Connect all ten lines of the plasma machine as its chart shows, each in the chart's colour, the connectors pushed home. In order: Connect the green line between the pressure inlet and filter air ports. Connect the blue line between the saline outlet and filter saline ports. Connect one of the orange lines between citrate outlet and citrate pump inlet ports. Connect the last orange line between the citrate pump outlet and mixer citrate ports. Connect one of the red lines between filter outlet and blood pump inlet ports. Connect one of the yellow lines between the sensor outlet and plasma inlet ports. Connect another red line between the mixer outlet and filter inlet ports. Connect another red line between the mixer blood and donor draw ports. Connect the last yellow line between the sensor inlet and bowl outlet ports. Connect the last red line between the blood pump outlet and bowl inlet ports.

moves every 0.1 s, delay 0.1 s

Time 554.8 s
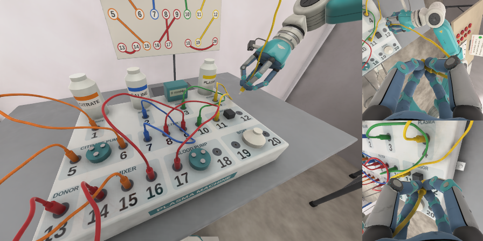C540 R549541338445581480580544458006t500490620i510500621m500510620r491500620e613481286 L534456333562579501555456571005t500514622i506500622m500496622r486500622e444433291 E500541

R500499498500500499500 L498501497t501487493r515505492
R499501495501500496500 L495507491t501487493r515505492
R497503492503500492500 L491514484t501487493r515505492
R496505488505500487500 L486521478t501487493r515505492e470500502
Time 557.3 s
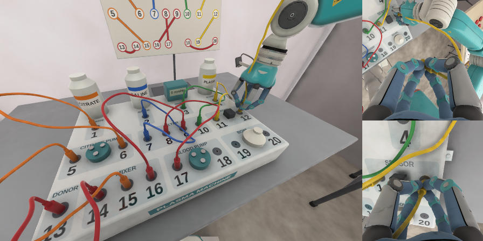C540 R548554329482598494591514462006t500490620i510500621m500510620r491500620e610475289 L523475314561579500555457571005t500514622i506500622m500496622r486500622e421434292 E500541

Lt501488493r516505491
Lt501488493r516505491
Lt501488493r516505491
R500503499 Lt501488493r516505491
R500506499 Lt501488493r516505491
R500510499 Lt501488493r516505491
R500513499t500530473i460501451r539501455e497505501 L500499500t501488493r516505491
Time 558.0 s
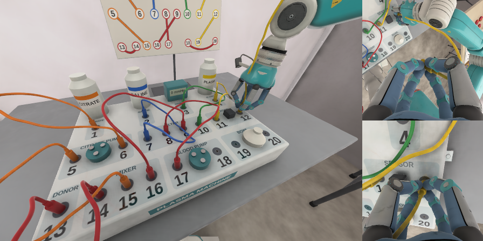C540 R548554329482598494591514462006t500490620i510500620m500510620r491500620e610476289 L523475314561579500555457571005t500514622i506500622m500496622r486500622e421434292 E500541

R499512499 Lt501488493r516505491
Rt500531471i460500453m500460453r540500453 Lt501488493r516505491
R499509499 Lt501488493r516505491
R499505499 Lt501488493r516505491
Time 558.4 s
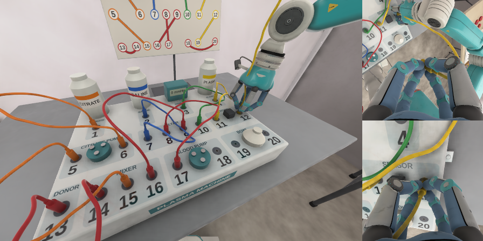C540 R548556329482598495591514462006t500491620i510500620m500510620r491500620e609476290 L523475314561579501555456571005t500514622i506500622m500496622r486500622e422434292 E500541

R499502499 Lt501488493r516505490
Lt501488493r516505490
Lt501488493r516505491
Lt501488493r516505491
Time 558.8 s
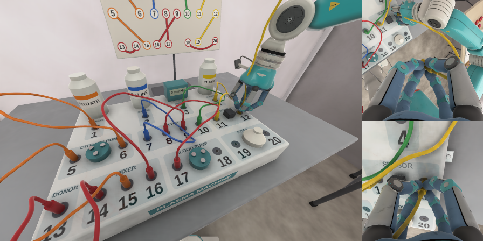C540 R548555329483598494591514462005t500491620i510500620m500510620r491500620e609475289 L523475314561579500556457571005t500514622i506500622m500496622r486500622e421434292 E500541

Lt501488493r516505491
Rt500521484i470500475m500470475r530500475 Lt501488493r516505491
Rt500504498i494500497m500494497r507500497 Lt501488493r516505491
Rt500499500i501500500m500501500r499500500 Lt501488493r516505491
Rt500498500i502500500m500502500r498500500 Lt501488493r516505491
Rt500497500i502500500m500503500r497500500 Lt501488493r516505491
Rt500494500i505500500m500505500r495500500 Lt501488493r516505491
R500499499t500492501i508500501m500508501r492500501 Lt501488493r516505491
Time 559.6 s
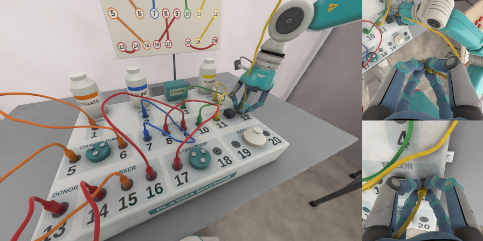C540 R548556329482598494591514462012t500488621i513500621m500513621r488500621e609476289 L523475314561579500556457571005t500514622i506500622m500496622r486500622e421434291 E500541

Rt500494502i508500502m500507502r493500502 Lt501488493r516505491
Rt500496502r495500502 Lt501488493r516505491
Rr497500501 Lt501488493r516505491
R501497500 Lt501488493r516505491
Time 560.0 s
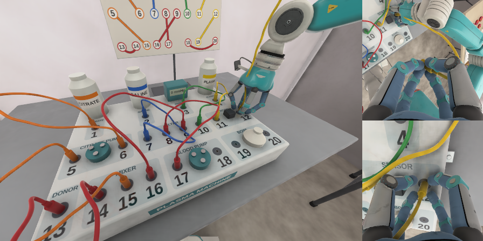C540 R548556329482598494591514462027t500480623i520500623m500520623r480500622e609476289 L523475314561579500555457571005t500514622i506500622m500496622r486500622e421434292 E500541

R502493500t500499500m500501500 Lt501488493r516505491
R505486501 Lt501488493r516505491
R511476503 Lt501488493r516505491
R517467506 Lt501488493r516505491
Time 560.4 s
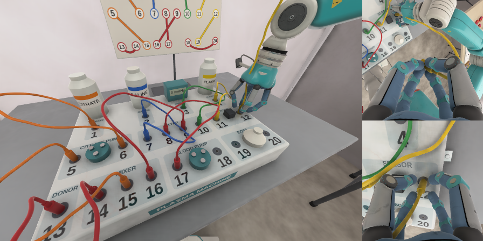C540 R549554329482598494591514462029t500479623i521500623m500521623r479500623e610474288 L523475314561579500555457571005t500514622i506500622m500496622r486500622e421434292 E500541

R521461508 L501501498t501488493r516505491
R523460508 L502507496t501488493r516505491
R524465508 L503518492t501488493r516505491
R522474508 L505528488499500499500t501489493r516505491
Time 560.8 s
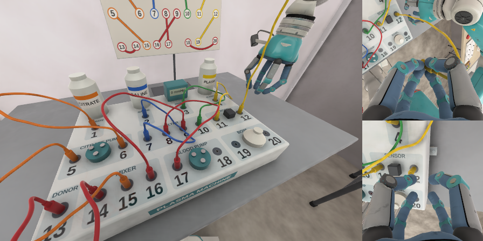C540 R557538333482598494591514462029t500478623i521500623m500521623r479500623e616466285 L523477314561579500555457571005t500514622i506500622m500496622r486500622e422434292 E500541

R517485506 L507537485t501489493r516505491
R511494503 L508542483499500500500t501488493r516505491
R505498501 L509543482499500500500t501488494r516505491
L508543483t501488494r516505491
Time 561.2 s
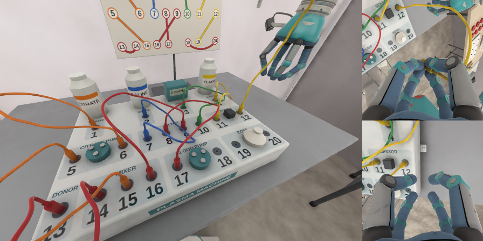C540 R565531336482598494591514462029t500478623i521500623m500521623r479500623e619463283 L526493308562579499555457572005t500514621i506500622m500496622r486500622e423439294 E500541

L506543486499500499500t501488494r516505491e513513505
L505545488498500499500t501488494r516505491
L504546490t501488493r516505491
L504547491499500500500t501488493r516505491
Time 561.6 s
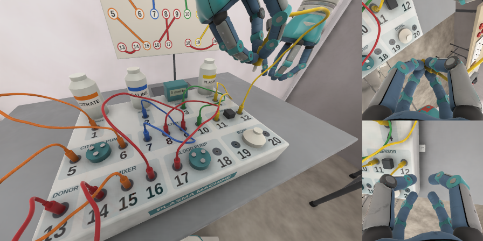C540 R565531336482598494591514462029t500478623i521500623m500521623r479500623e619463283 L530513302563578497555458573005t500514622i506500622m500496622r486500622e429446296 E500541

L504546492499499500500t501488493r516505491
L503544493499499500500t501488493r516505491
L502538494499500500500t501489494r516505491
L501534496t501489494r516505491
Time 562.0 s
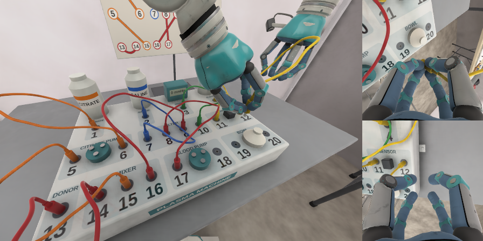C540 R565532336482598494591514462029t500478623i521500623m500521623r479500623e619463283 L531534299563578497554460574005t500514622i506500622m500496622r486500622e435456298 E500541

L501528498t501489494r516504491
R500498499 L501521499t501489494r516504491e507514500
L500514499r518500489e504509500
Re499497500 L500507499e502505499
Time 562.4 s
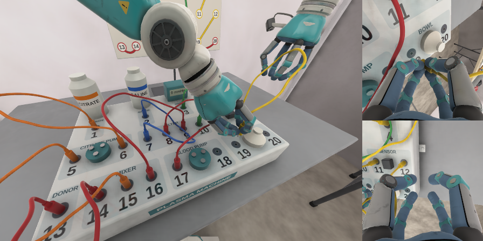C540 R565531336482598494591514462029t500478623i521500623m500521623r479500623e619463283 L532547298563578496554460574005t500514622i506500622m500496622r486500622e439464298 E500541

L500502499e501502500
Re499498500 Le501500499
L499500499
hold
